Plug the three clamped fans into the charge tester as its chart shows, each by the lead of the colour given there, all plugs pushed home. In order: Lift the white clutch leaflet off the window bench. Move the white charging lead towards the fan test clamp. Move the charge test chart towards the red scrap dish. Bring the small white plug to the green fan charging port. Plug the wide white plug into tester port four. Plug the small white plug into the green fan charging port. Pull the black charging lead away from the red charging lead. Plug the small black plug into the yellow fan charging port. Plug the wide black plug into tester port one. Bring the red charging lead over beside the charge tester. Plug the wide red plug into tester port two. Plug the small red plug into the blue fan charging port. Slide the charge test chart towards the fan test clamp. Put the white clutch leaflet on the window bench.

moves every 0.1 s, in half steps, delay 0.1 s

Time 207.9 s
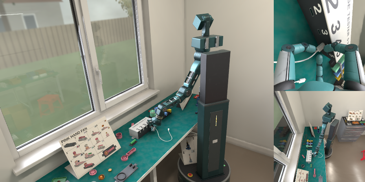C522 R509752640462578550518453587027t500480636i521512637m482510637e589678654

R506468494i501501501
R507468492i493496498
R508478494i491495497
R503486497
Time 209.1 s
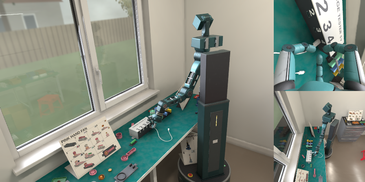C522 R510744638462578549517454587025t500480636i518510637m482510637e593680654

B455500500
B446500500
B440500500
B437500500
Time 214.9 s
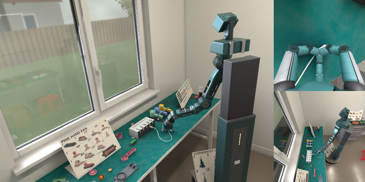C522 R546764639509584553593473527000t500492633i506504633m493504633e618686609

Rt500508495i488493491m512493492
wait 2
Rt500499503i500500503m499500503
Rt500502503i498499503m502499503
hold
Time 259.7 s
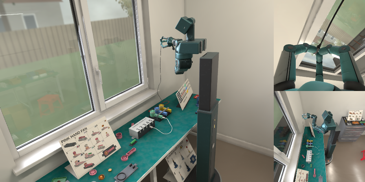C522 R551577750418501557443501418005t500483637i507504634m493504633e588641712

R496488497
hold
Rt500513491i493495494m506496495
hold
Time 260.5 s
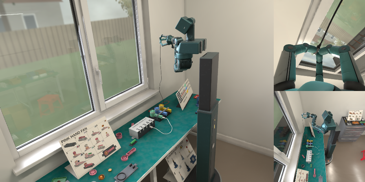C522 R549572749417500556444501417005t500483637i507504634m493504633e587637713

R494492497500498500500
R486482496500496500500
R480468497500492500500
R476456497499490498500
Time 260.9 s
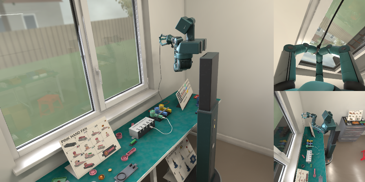C522 R548571749417500556444501417005t500483637i507504634m493504633e587635714

R471440498500488500500
R466428496500486500500
R464420492500484500500
R463414491500484500500
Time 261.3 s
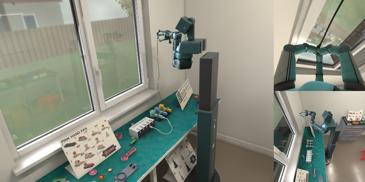C522 R543560748413500549451501413005t500483637i507504634m493504633e584622718

R466410489500484500500
R472410486500484500500
R480412484501482502500
R483414482501480502500
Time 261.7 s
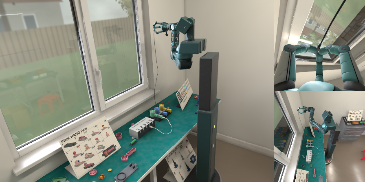C522 R535541746407501537463501407005t500483637i507504634m493504633e581603719

R487416477501476502500
R487418468500472500500
R486428453500468500500
R482438434500464500500
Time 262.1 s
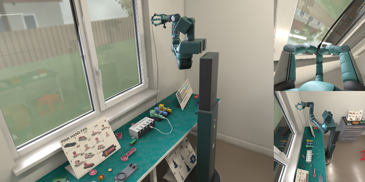C522 R530520740402501518482500402005t500483637i507504634m493504633e584586717

R477452412498458501500
R472464392499454503500
R466480372501452502500
R461490362500448500500
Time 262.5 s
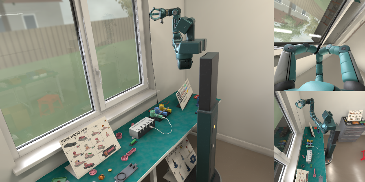C522 R526509721401500488512500401005t500483637i507504634m493504633e585575714

R457496355500446500500
R455500351500446500500
R450504352500446500500
R450504354500446500500
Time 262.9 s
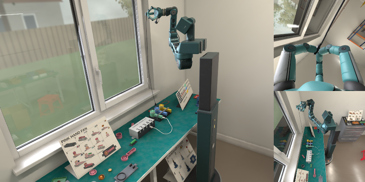C522 R517508689413500451549500413005t500483637i507504634m493504633e575573713

R448504355500446500500
R448504355500448500500
R448504355502452499500
R448504355502458499500
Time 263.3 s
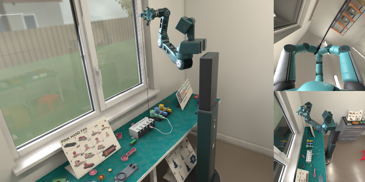C522 R507509656439500421579500439005t500483637i507504634m493504633e549573705

R449502353500466500500
R450502352500474500500
R453504352500484500500
R457508359500490500500
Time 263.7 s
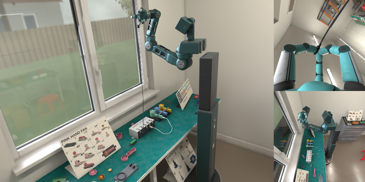C522 R496510624463500407593500463005t500483637i507504634m493504633e520573682

R465518373500494500500
R472530392500496500500
R482544417500494500500
R491556439500490500500
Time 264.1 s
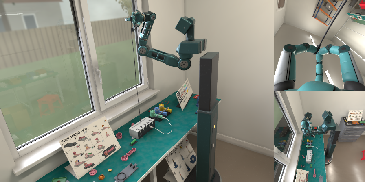C522 R488514596469500405595500469005t500483637i507504634m493504633e504577649

R504568461500488500500
R513578479500484500500
R523582487500482500500
R531582490500480500500
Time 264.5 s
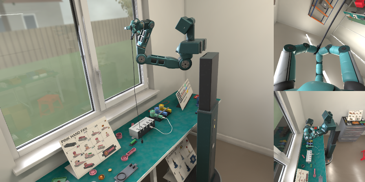C522 R488528586478500403597500478005t500483637i507504634m493504633e499591639

R542578489500478500500
R549578489502474499500
R554574491502470499500
R559574495500468500500
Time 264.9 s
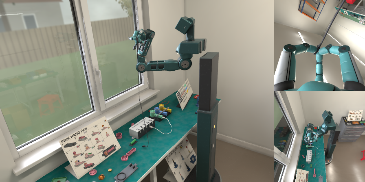C522 R496544583491500400600500491005t500483637i507504634m493504633e498608641

R560572501500466500500
R559572508500464500500
R557570517500464500500
R551566522501466502500
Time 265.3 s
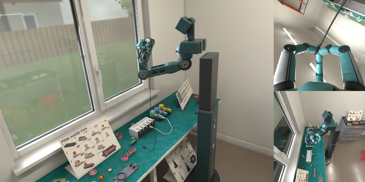C522 R509560583515500401599500515005t500483637i507504634m493504633e501626645

R541554525501470502500
R531542524500476500500
R521530518502484499500
R513520511502490499500
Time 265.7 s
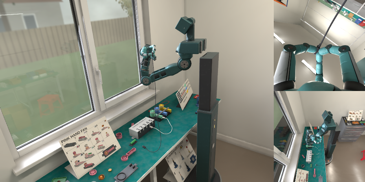C522 R520573588537500407593500537005t500483637i507504634m493504633e507640650

hold
R500502500500498500500
hold
hold
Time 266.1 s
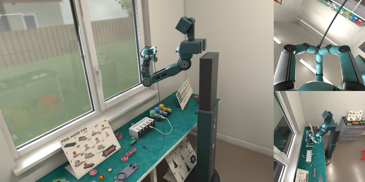C522 R523577590543500410590500543005t500483637i507504634m493504633e508642651

hold
hold
hold
hold
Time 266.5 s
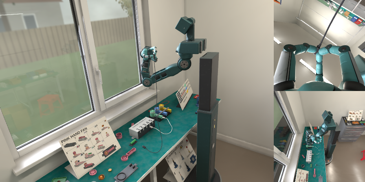C522 R523577590543500410590500543005t500483637i507504634m493504633e508642651

hold
hold
hold
hold
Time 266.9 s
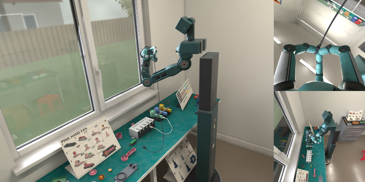C522 R523577590543500410590500543005t500483637i507504634m493504633e508642651

hold
hold
hold
hold
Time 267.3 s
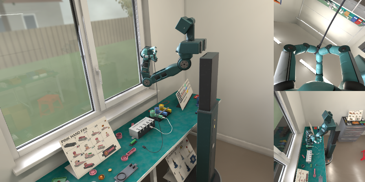C522 R523577590543500410590500543005t500483637i507504634m493504633e508642651

hold
hold
hold
hold
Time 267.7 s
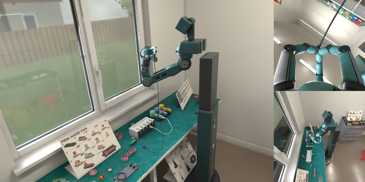C522 R523577590543500410590500543005t500483637i507504634m493504633e508642651

hold
hold
hold
R503500501
R505506504
